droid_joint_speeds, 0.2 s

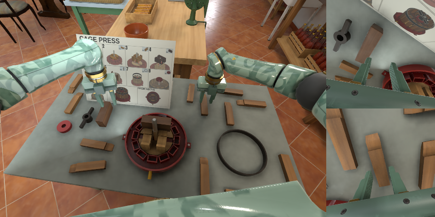R joints 70 36 -84 69 -130 94 18, 525 -267 46, -8 2 -100, -23 -97 0, 36. L joints 78 24 -86 67 119 -107 -99, 523 166 106, -18 -1 -98, 7 -100 0, 40. Torso joints 385. Base. Camera 122 -9 592, 57 -8 -82, -13 -99 0

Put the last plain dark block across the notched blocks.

[0.00, 0.00, 0.00, 0.01, 0.00, 0.00, 0.01, 0.68, -0.18, -0.20, 0.18, -0.76, -0.26, -0.07, -1.43, 0.63, 0.000, 0.000, 0.000, 0.00]
